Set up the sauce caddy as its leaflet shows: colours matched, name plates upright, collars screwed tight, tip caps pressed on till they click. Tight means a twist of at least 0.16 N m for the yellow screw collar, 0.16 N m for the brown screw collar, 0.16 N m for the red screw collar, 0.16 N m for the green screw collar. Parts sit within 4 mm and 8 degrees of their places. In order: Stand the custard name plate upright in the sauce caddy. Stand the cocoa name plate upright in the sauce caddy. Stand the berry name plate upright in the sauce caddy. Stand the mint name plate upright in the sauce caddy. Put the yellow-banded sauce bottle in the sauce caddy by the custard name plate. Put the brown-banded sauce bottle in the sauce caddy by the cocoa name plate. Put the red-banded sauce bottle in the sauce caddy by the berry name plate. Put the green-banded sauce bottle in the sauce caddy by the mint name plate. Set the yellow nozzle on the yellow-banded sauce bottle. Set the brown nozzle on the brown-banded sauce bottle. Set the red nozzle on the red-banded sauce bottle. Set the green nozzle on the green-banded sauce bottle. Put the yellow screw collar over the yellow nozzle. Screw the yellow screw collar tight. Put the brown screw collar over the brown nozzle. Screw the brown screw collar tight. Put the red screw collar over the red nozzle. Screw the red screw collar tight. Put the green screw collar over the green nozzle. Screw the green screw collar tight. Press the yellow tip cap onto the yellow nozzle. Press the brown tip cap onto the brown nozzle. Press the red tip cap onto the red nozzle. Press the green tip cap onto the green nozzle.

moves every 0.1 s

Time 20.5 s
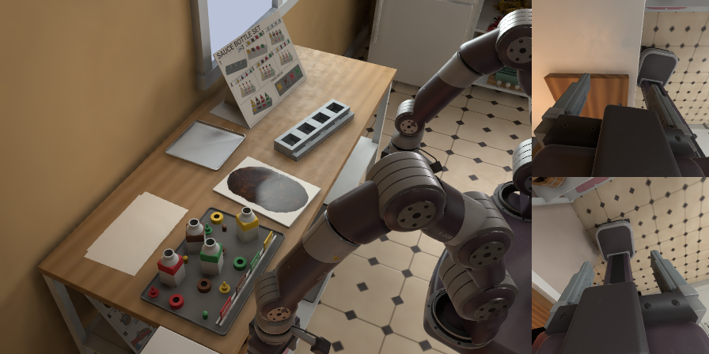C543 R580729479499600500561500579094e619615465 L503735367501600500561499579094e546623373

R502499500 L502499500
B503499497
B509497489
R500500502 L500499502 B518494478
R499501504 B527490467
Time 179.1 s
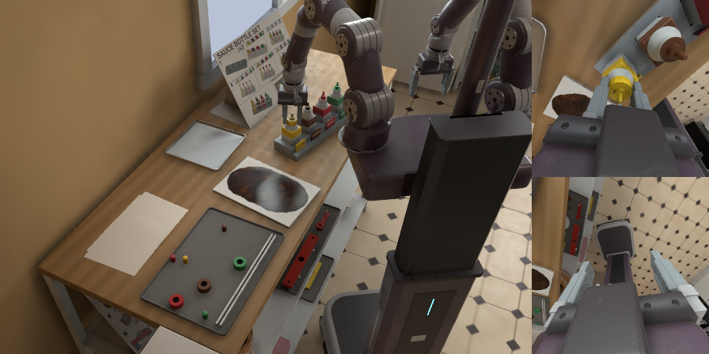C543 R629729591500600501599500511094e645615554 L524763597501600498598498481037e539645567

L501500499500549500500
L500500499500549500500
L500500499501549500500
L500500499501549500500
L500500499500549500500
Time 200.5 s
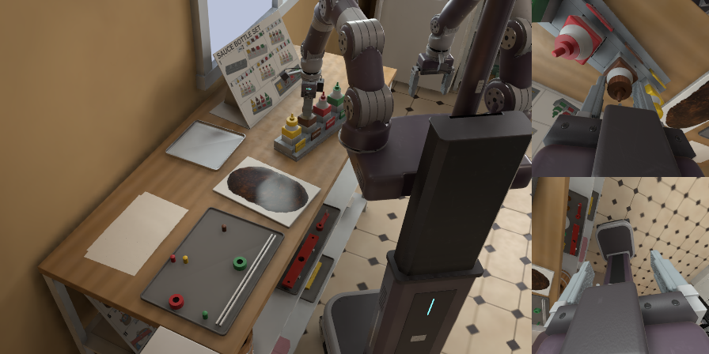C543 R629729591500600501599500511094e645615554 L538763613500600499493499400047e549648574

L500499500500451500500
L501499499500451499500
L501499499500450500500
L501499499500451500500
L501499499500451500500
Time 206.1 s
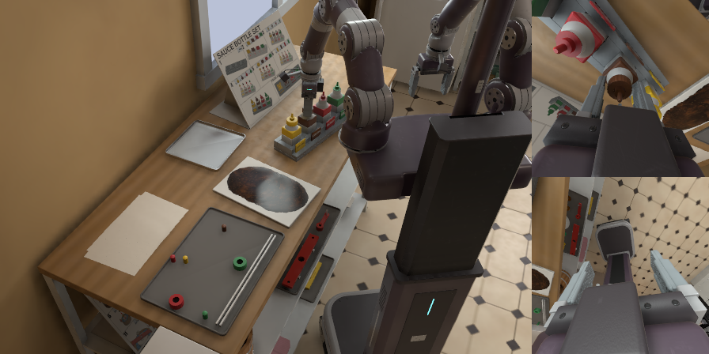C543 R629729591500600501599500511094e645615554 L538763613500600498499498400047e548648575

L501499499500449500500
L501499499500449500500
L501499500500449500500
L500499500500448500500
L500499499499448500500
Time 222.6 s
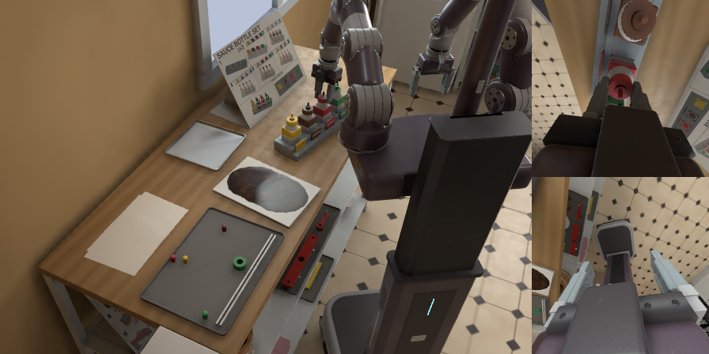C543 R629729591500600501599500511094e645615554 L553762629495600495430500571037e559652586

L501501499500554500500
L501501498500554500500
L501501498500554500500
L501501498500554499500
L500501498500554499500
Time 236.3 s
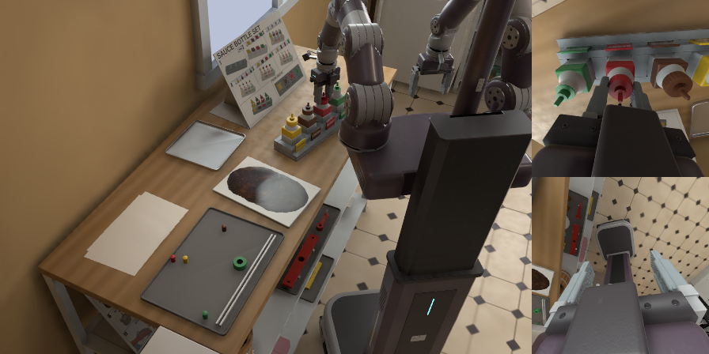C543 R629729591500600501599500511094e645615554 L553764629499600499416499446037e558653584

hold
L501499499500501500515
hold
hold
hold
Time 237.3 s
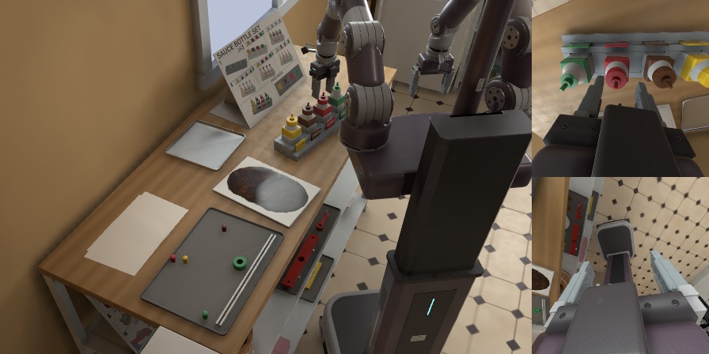C543 R629729592500600501599500511094e645615554 L551753627499600499421499439052e557646581

L478466469499474500500
Re500500500 L470477457499469500500e482469476
L466487451499467500500
L465495449499466500500
L467502449499466501500
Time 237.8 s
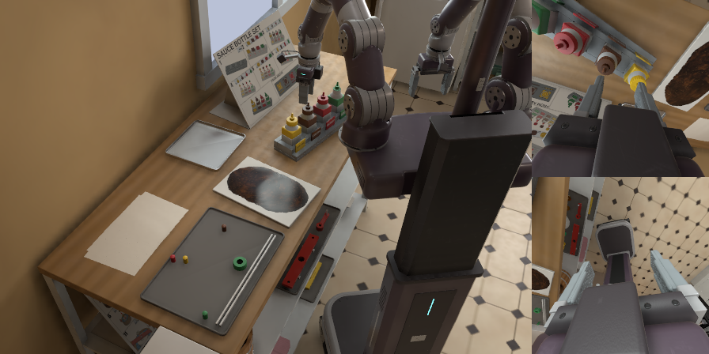C543 R629729591500600501599500511094e645615554 L533745603500600499469499405052e548630567

L468505448498465501500
L469507447498465501500
L471509447499466501500
L472511445499466501500
L473512445499466501500
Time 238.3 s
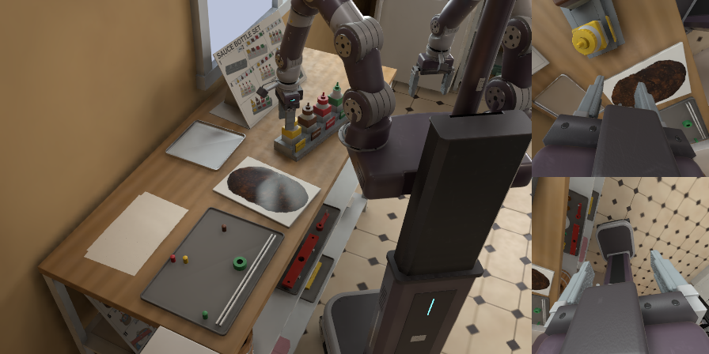C543 R629729591500600501599500511094e645615554 L516750575501600498534498406052e535628555

L474512446499467501500
L476513446499467501500
L478515445499466501500
L479515444499466501500
L480514444499466500500
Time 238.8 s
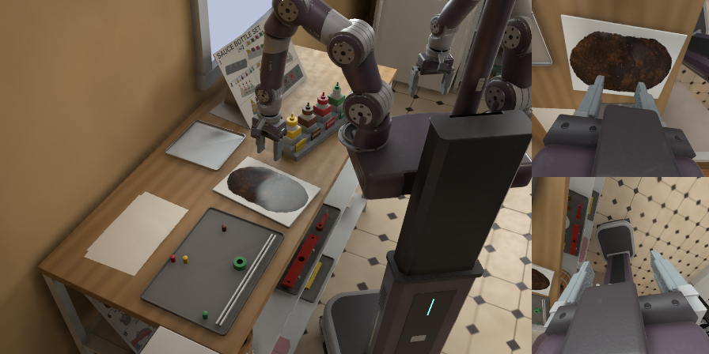C543 R629729591500600501599500511094e645615554 L503758546502600499583498445052e518632541

L481514444499466500500
L482515443499466501500
L482514443499467501500
L484514443499467500500
L485514443499466501500
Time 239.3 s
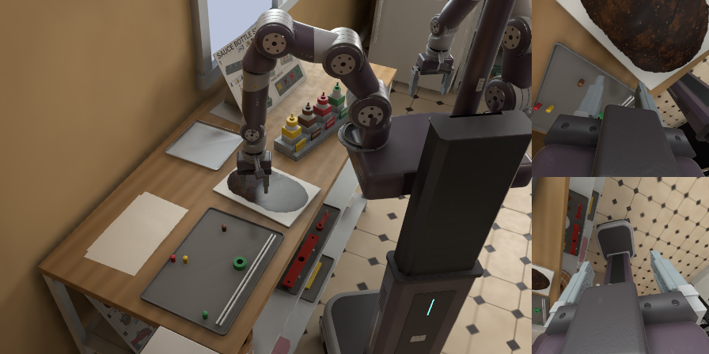C543 R629729591500600501599500511094e645615554 L493767515503600500600497506052e505640518

L486515442499466501500
L487515442499467500500
L488515441499467500500
L489515442499467501500
L491516443499467501500
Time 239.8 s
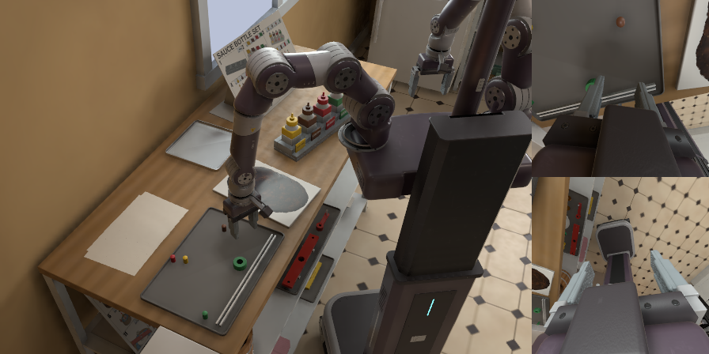C543 R629729591500600501599500511094e645615554 L485776484502600502577497564052e502650493

L493516447498469500500
L496514461498478500500
L498512477499487501500
L500507490499494501500
hold
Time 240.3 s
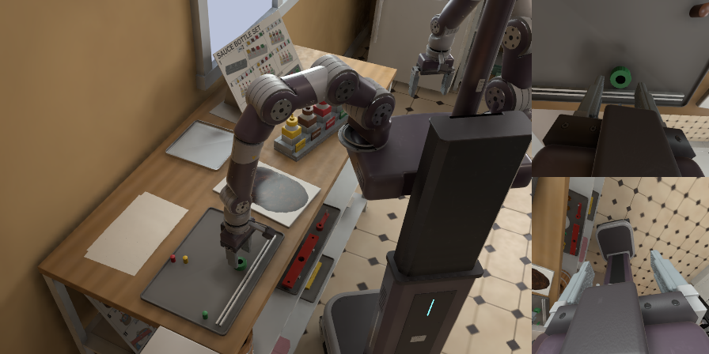C543 R629728591500600501599500511094e645615554 L483782470502600501555498584052e503659480

hold
L500499500
L500500500
L500507500
L500514501499500500500
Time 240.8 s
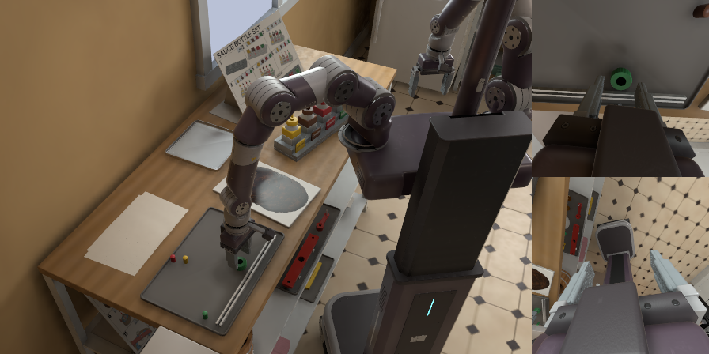C543 R629728591500600501599500511094e645615554 L483785470502600501555498584052e502660480

L501517501
L501515501
L501509500
L501503500500500500460
L501499500500500500460
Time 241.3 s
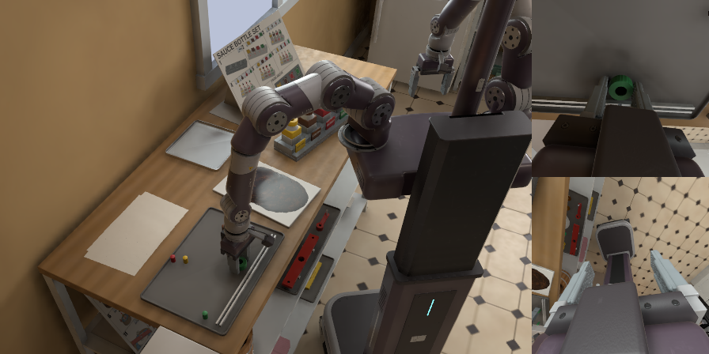C543 R629728591500600501599500511094e645615554 L483790470502600500555499584037e500666480

L501499501500500500460
hold
L500497501
L501489501500499501500
L502478505500497501500
L504467519500493500500
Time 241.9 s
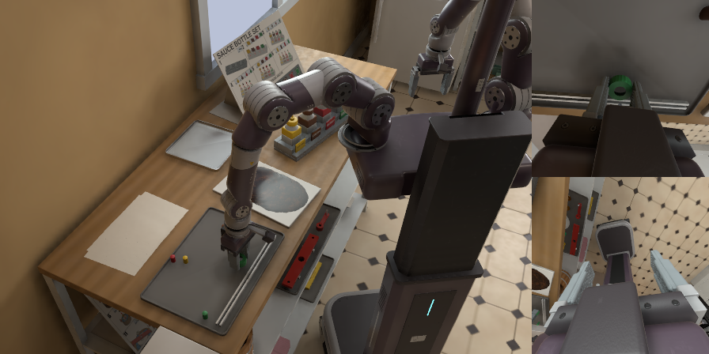C543 R629728591500600501599500511094e645615554 L483786471501600500553499585037e502661481

L506461535500489499500
L509465546501486499500
L511471553501485499500
L513476556501484499500
L513479558501484500500
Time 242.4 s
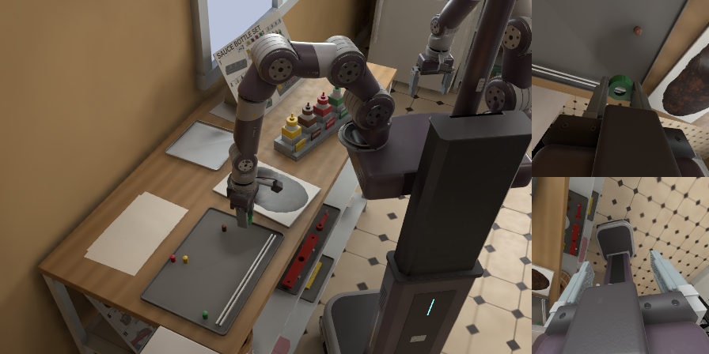C543 R629729591500600501599500511094e645615554 L488768495501600499529500596037e505643500

L515482558501484500500
L517484558502484500500
L518486559502483499500
L518487558501484499500
L519488558501484500500
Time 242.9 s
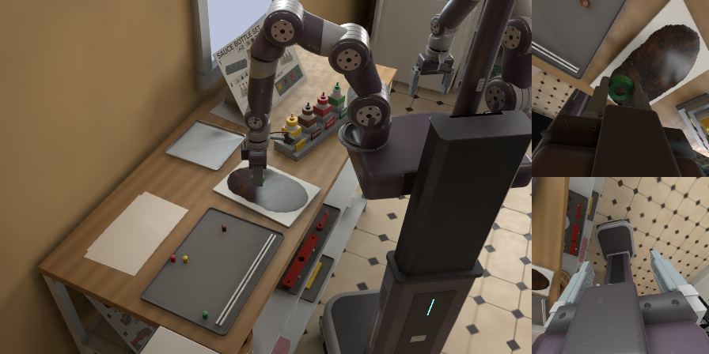C543 R629729591500600501599500511094e645615554 L497759527501600499498501600037e512634524

L521489558501484500500
L522489558501484500500
L524489558501483499500
L525490557502483499500
L526491556502484500500
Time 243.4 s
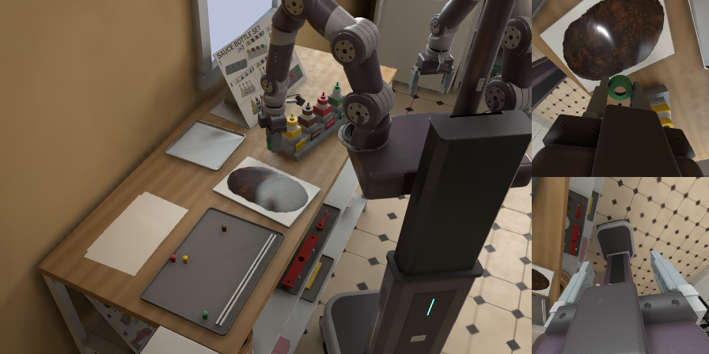C543 R629729591500600501599500511094e645615554 L509754558500600499467501594037e525629546

L528491556501484500500
L529492555501484499500
L530492554502484499500
L531492554502483499500
L533493553501483499500
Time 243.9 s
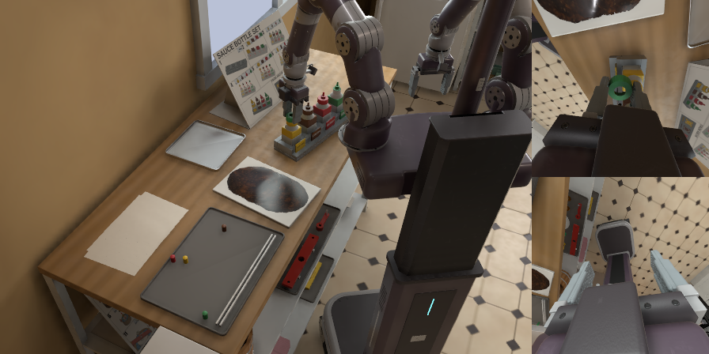C543 R629729591500600501599500511094e645615554 L524750588499600499439501579037e540630561

L534493552501484499500
L534493552501484499500
L536494551501484499500
L537496550501484499500
L538497550501483500500
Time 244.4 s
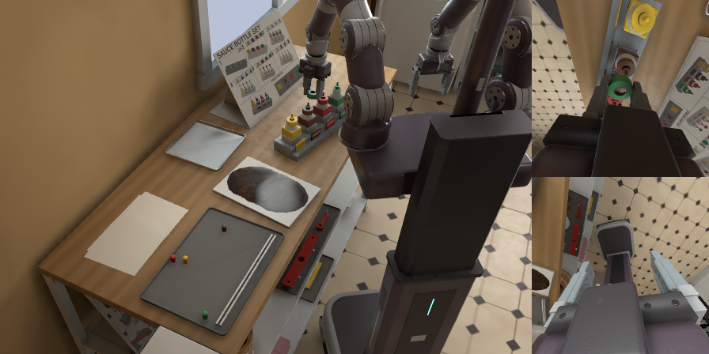C543 R629729591500600501599500511094e645615554 L544747616500600498418501557037e553636573

L538498550501484500500
L539500548502484500500
L539506546502484500500
L536512541501486499500
L523517526501490499500
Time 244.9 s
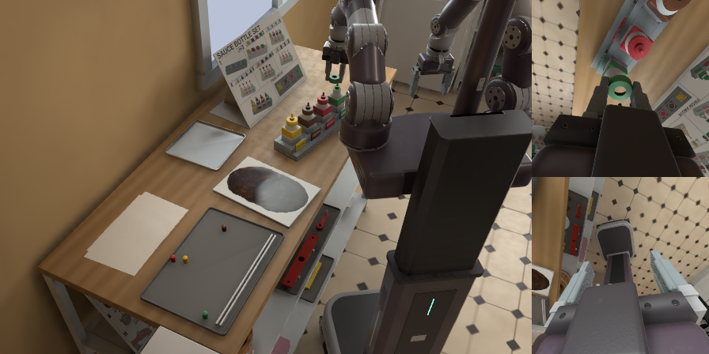C543 R629729591500600501599500511094e645615554 L565750642499600498405500530037e565651586

L510519511
L503512502
L500504499501499500500
hold
hold
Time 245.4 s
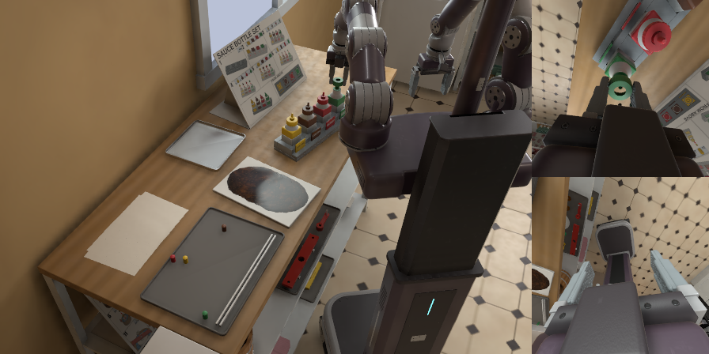C543 R629729591500600501599500511094e645615553 L567755644500600500403500526037e566656588

L500504500499500500500
L499508501
L499509500
L500508499
L500505499
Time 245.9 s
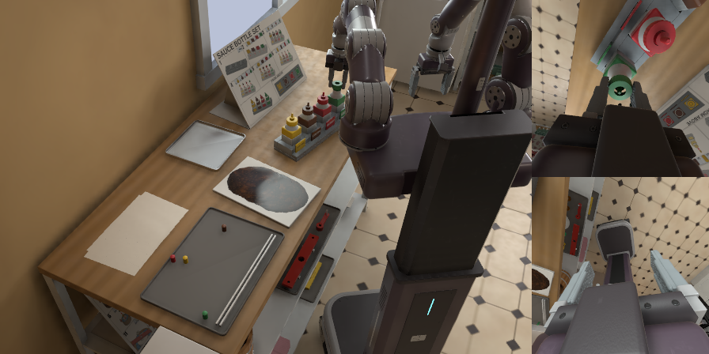C543 R629729591500600501599500511094e645615554 L567759645500600498403500526037e566660590

L500503499
L501503499
L501504498
L500505498
L500505499500504500500
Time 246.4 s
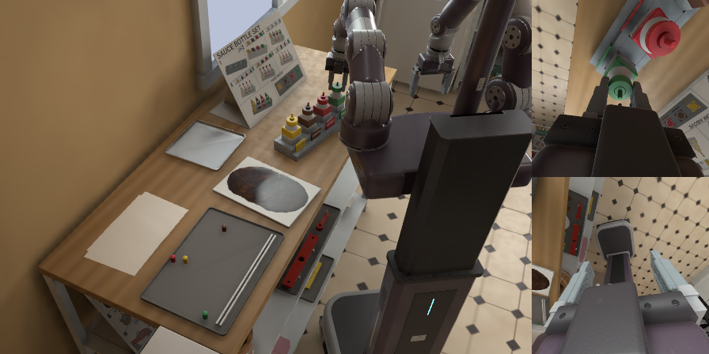C543 R629729591500600501599500511094e645615554 L567762645500600499403500526037e566662590

L500503499500523499500
L500502499500543499500
L501502499500552499500
L501502499500554499500
L501502498500554499500
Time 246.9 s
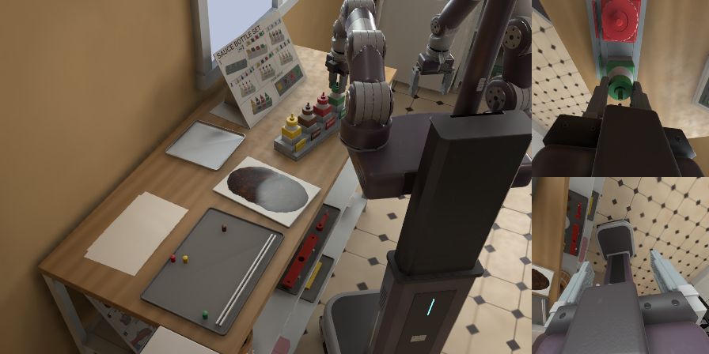C543 R629729591500600501599500511094e645615554 L567762645500600499447501585037e566663590

L501502498500554499500
L501502498500554499500
L500502498500553499500
L500502498500554499500
L500502498500555499500
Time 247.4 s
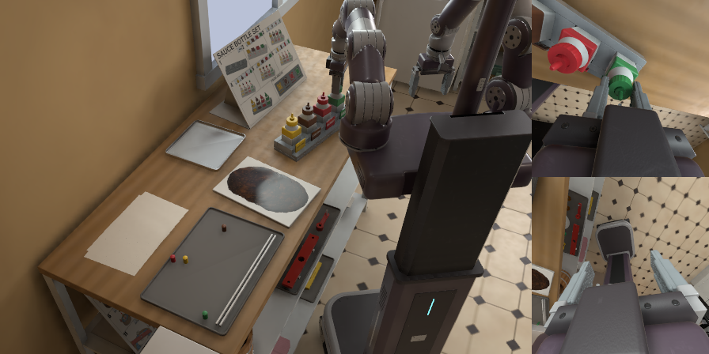C543 R629729591500600501599500511094e645615554 L567762645501600499546500589037e566663590

L500502498499554499500
L500502498499554499500
L500502498500554499500
L500502498500554499500
L500502498500553500500
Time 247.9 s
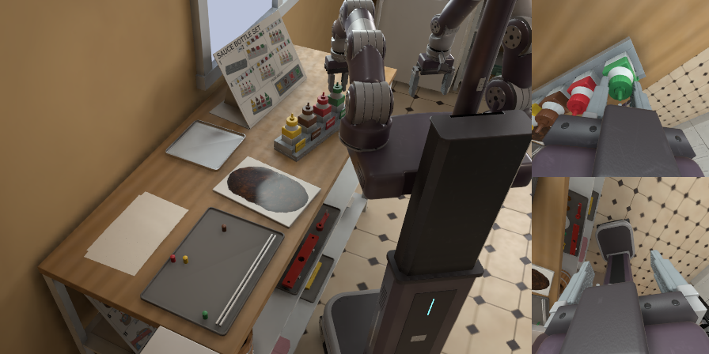C543 R629729591500600501599500511094e645615554 L567763644501600497600499506037e565663590

L500502498500554499500
L500502499500555499500
L500502499500554499500
L500502498500553499500
L500502498500554499500
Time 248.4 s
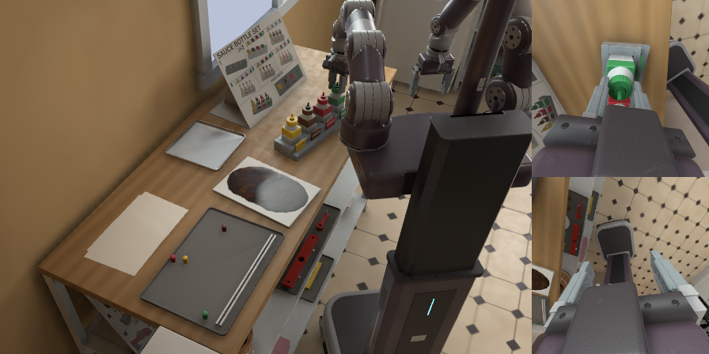C543 R629729591500600501599500511094e645615554 L567763645500600497557498418037e566664590

L500502498500555499500
L500502498500554499500
L500502499500554499500
L500502499500554500500
L500502499500554500500
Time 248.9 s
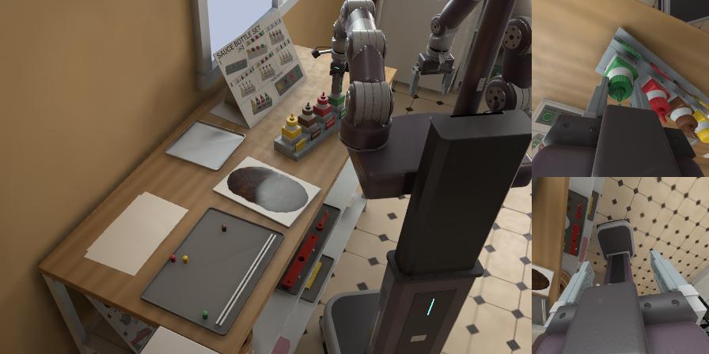C543 R629729591500600501599500511094e645615554 L567763645499600498458498409037e566664590

L500502499500554499500
L500501499500554499500
L500501499500550500500
L500501498500531500500
L500501498
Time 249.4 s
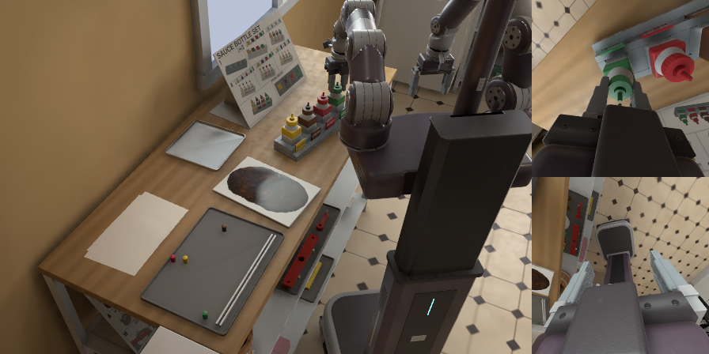C543 R629729591500600501599500511094e645615554 L567763645499600499403499474037e566663590

hold
hold
L500501499499501500510
hold
L500501499500500500500
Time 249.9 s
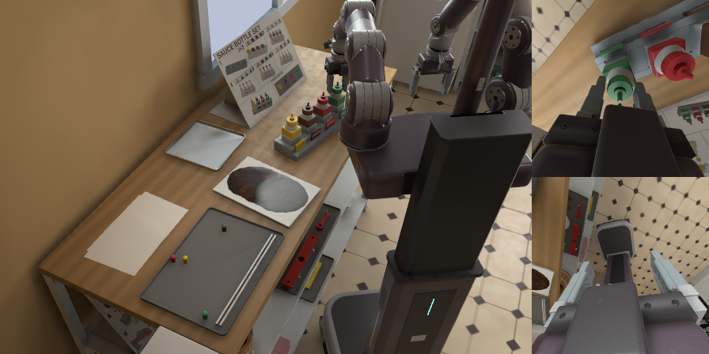C543 R629729591500600501599500511094e645615554 L567764645500600498403499476047e566664590

hold
L500498498500488500500
L500497498500468500500
L500497499500456501500
L500498499500452501500
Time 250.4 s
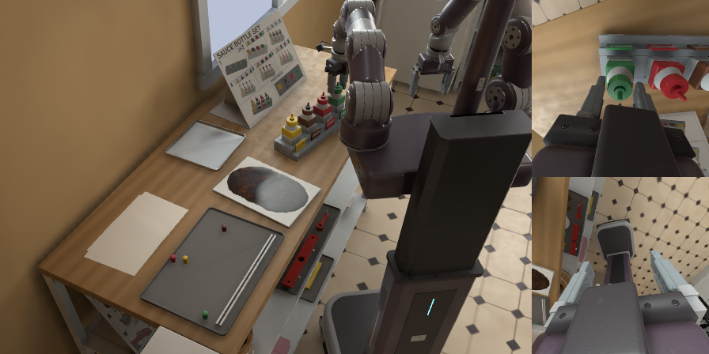C543 R629729591500600501599500511094e645615554 L567763645499600498427498432047e566664590

L500499498500451501500
L500499498500450501500
L500499498500450500500
L500499498500451500500
L500499499499452501500
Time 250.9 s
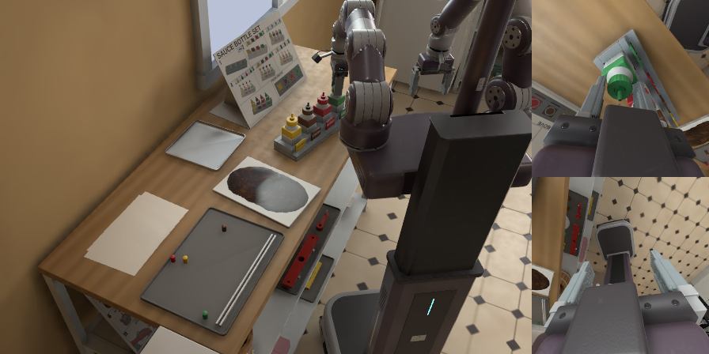C543 R629729591500600501599500511094e645615554 L567763644500600497513497401047e566663590

L501499499499451501500
L501500498500451501500
L501500498500451500500
L501499499500451500500
L500499499500451501500
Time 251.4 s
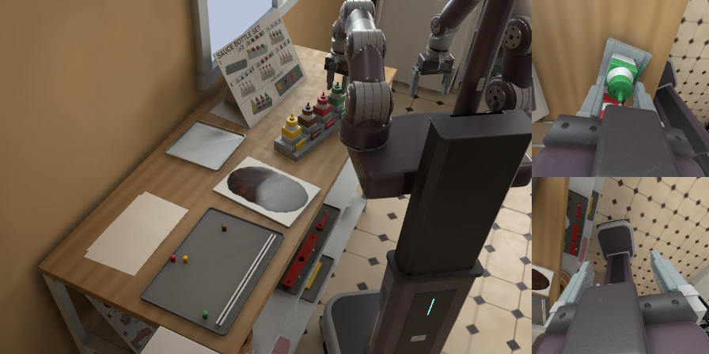C543 R629729591500600501599500511094e645615554 L567763644501600497588498453047e566664590

L500499499500452501500
L501499499500451500500
L501499499500451500500
L500499499500451500500
L500499499500452501500
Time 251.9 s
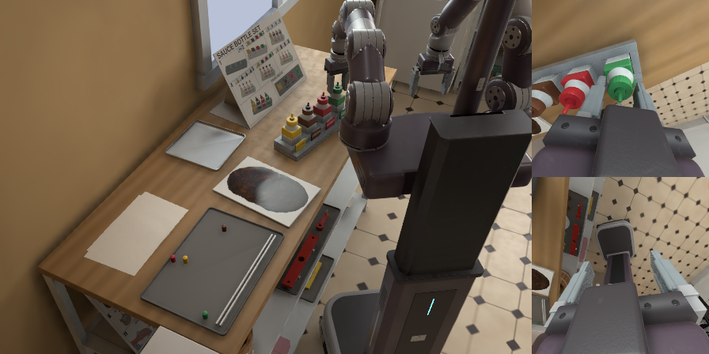C543 R629729591500600501599500511094e645615554 L567763644501600498590500544047e565664590

L500499499500452501500
L501499499500462500500
L501499499500482500500
L500499499500496500460
L500499499500500500460
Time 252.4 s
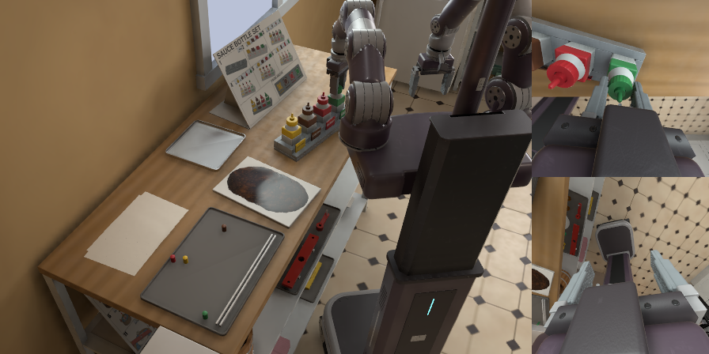C543 R629729591500600501599500511094e645615554 L567763644501600498562501579037e566664590

L500499499500501500461
hold
L500499499500511500500
L500499499500531499500
L500500499501545499500
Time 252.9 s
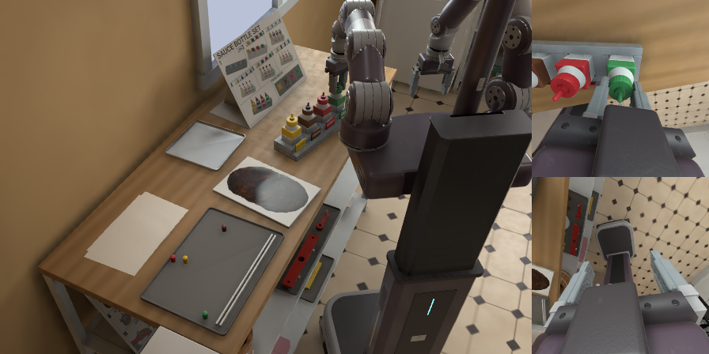C543 R629729591500600501599500511094e645615554 L567763644502600497583500555037e565664590

L500500499501549500500
L500500499500549500500
L500500499500549499500
L500500499500550499500
L500500498500549499500
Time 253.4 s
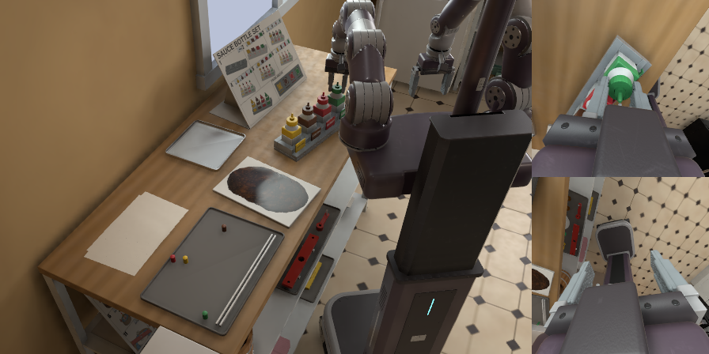C543 R629729591500600501599500511094e645615554 L567763645500600497593498463037e566664590

L500500498500548499500
L500500498500548499500
L500500498500549499500
L500500498500549499500
L500500498499549499500
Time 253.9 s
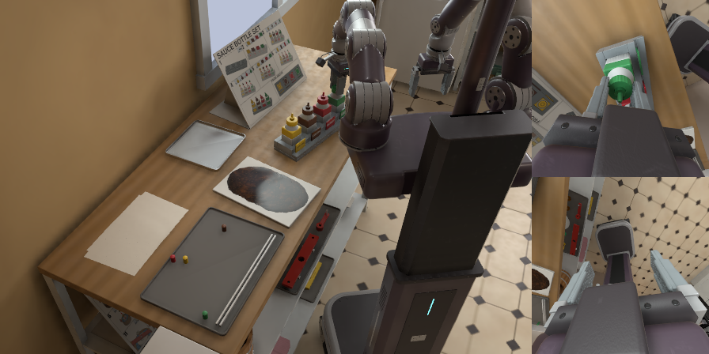C543 R629729591500600501599500511094e645615554 L567763645499600498525498403037e566664590

L500500498499549499500
L500500498499549499500
L500500498499549499500
L500500498499549499500
L500500498499549500500
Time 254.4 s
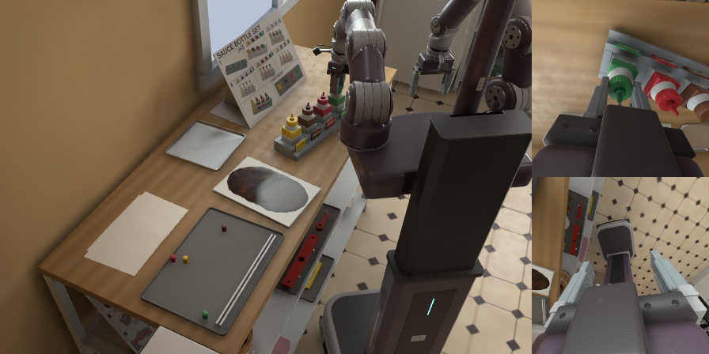C543 R629729591500600501599500511094e645615554 L567763645500600498436499424037e566664590

L500500498499549500500
L500500498499549500500
L499500498499537500500
L499500498500517500500
hold
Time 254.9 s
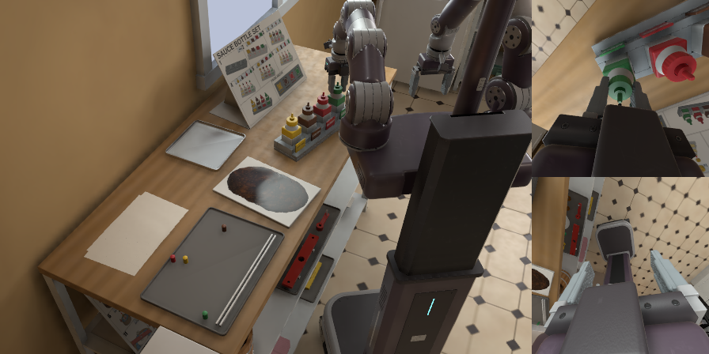C543 R629729591500600501599500511094e645615554 L567764645500600499403500476037e566664590

hold
hold
L499499498499500501510
hold
hold
L500499500500500500500
